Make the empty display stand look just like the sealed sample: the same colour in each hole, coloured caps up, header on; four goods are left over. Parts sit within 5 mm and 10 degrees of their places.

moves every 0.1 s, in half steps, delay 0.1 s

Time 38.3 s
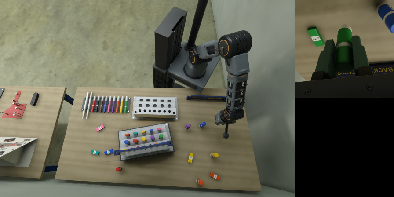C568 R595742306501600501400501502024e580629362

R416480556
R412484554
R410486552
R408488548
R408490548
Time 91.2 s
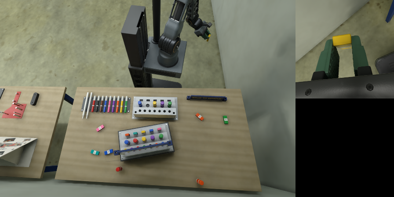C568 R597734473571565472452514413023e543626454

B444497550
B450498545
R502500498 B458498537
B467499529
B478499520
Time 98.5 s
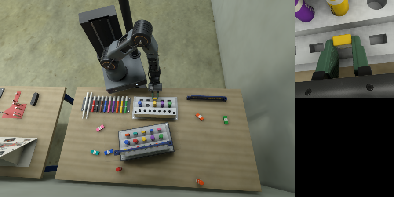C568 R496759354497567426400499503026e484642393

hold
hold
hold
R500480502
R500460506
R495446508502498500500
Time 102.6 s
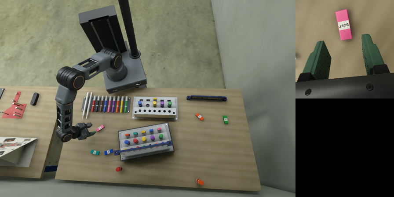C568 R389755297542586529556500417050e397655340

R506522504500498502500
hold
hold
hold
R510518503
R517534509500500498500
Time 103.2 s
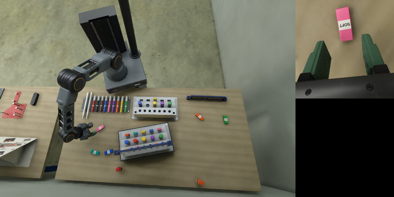C568 R389758298541586529558500418050e397657339

R519538511
R517532509500500500485
R513524509
R508516507
R504508504
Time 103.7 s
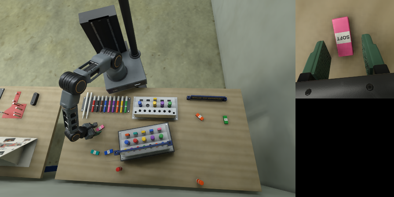C568 R394767300541586530558500418049e398661337

hold
hold
R500500500500500500465
hold
hold
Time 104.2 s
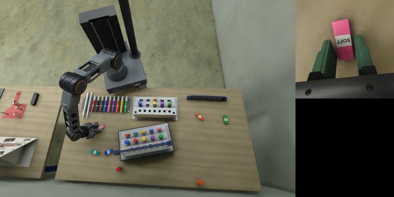C568 R394768301541586530558500418026e398661336

hold
hold
hold
R502478500
R510454503498498502500
R531446512495494510500
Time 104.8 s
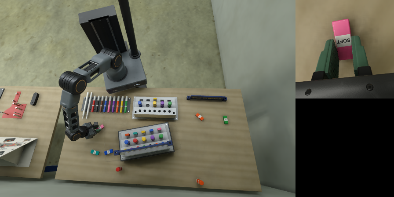C568 R395765301541586529558500418023e398660337

R552450524493490518500
R568452533488488521500
R578450538486488523500
R579448542484486525500
R581448542484486523500
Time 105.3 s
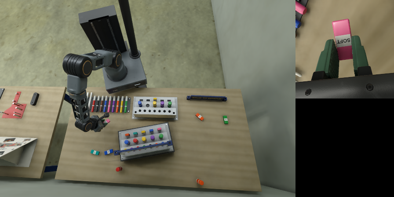C568 R411751309522595523565503424023e412640348

R581450542484486521500
R581454542483486521500
R583456542481486521500
R585456544479484519500
R587458544479482517500
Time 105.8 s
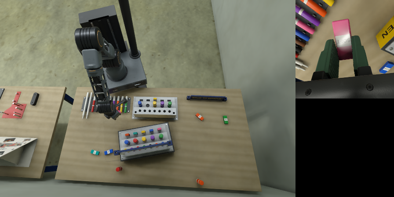C568 R434738321498600506575505434023e429624370

R587460542477482514500
R587462542475482514500
R587466546475482514500
R589472546473480512500
R591478546473480510500
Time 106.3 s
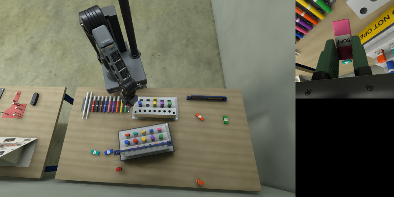C568 R458727333485597480585503447023e432619391

R593492545473478510500
R595504545473478512500
R595516541471478510500
R594522537471478508500
R594530531471480508500
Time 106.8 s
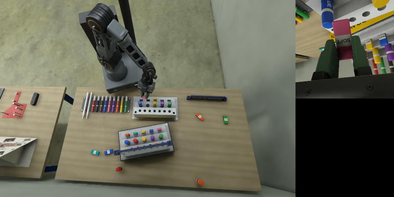C568 R483728346483586451594500466023e440619393

R593536525469480508500
R591542518467480508500
R589544514467480508500
R588548510468480506500
R584550504468482506500
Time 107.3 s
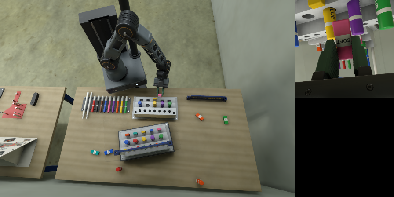C568 R507738352489566426599499484023e468630394

R572548501472484504500
R558546500478486502500
R532542498486492501500
R512538499494496502500
R502524498
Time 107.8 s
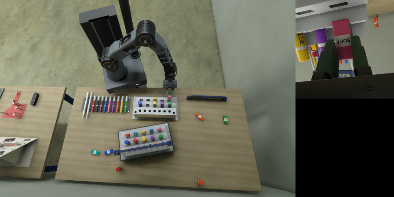C568 R522750353497550413600500496023e488647397

hold
hold
hold
R498506496
R498512496
R500516498
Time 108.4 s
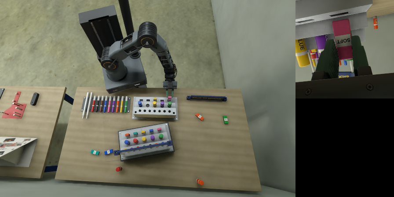C568 R522752352497550413600500497023e490650397

R500520500
R500524500
R500522498
R500516500
R500508500
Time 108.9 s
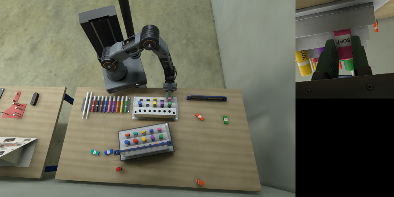C568 R522758352497550413600500497023e493654397

R500504500
hold
hold
R498502500500500500511
hold
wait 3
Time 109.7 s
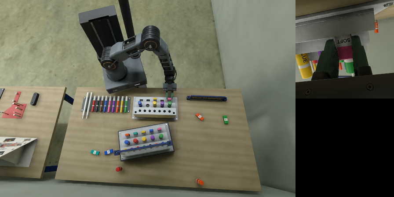C568 R522759352497549413600500497023e494655397

hold
hold
hold
R502472504
R501446508
R498430506500498498500
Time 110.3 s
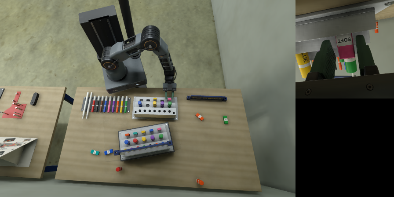C568 R522757352497550413600500497034e493653397

R490426497500498500503
R476422476500496500500
R461422455500494502500
R452422444500492502500
R450422444500492500500
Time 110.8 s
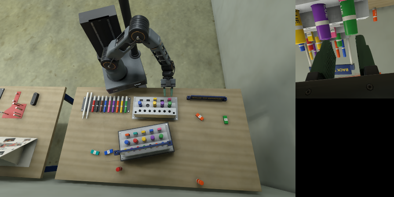C568 R518737348500550413600500500036e478637395

R449420448500492500500
R449418450500490500500
R447418452500490500500
R445420452498492500500
R445420452496492500500
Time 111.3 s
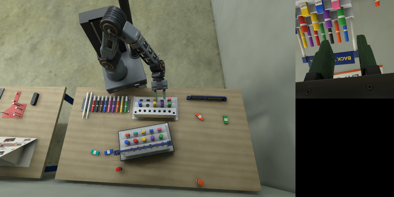C568 R504715334508551414600500510037e450622392

R445420454496490500500
R441420454496490498500
R439422454496490498500
R439424454496490498500
R437426453494490498500
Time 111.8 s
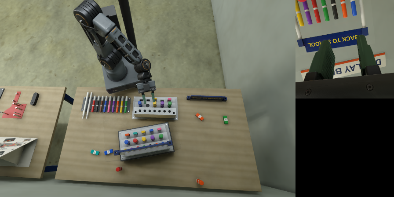C568 R488693321517548414598499519037e423618402

R435428453494490498500
R433432451494490498500
R434436445494490498500
R434442437494490498500
R435452431496490498500
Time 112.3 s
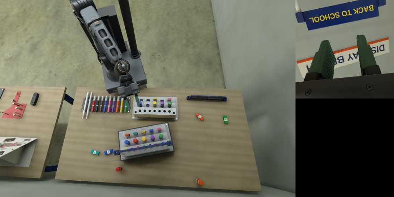C568 R470674307527544414596498529037e417621418

R433462427498488500500
R431470423498488500500
R431478421498488498500
R431488421498486496500
R429496421498486498500
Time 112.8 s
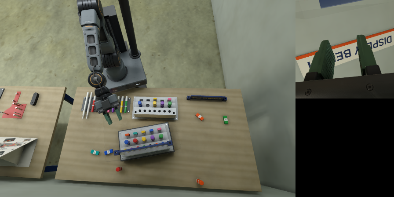C568 R452664286538541417591497540037e427619409

R429508423498486498500
R431520425498484498500
R435536429500484498500
R440552434500482498500
R452568441500482498500
